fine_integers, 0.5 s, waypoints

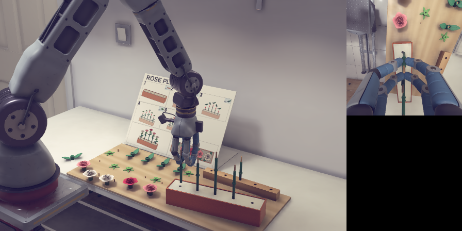R 637 -234 156, 0 -1 -100, 99 17 0, 2, tips 18 -9 146, 18 9 146, -18 5 146, -18 -6 146. Base. Camera -416 -927 802, 76 53 -37, 57 -82 0
63748,-23428,15554,20208,24000,-66,167,1845,-875,14569,1842,891,14567,-1842,478,14614,-1842,-570,14584,0,0,0

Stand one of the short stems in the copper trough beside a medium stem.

63182,-23550,14267,20202,23999,-78,0,1845,234,14040,1842,-894,13709,-1842,-1461,13568,-1842,1303,13618,2,24,0
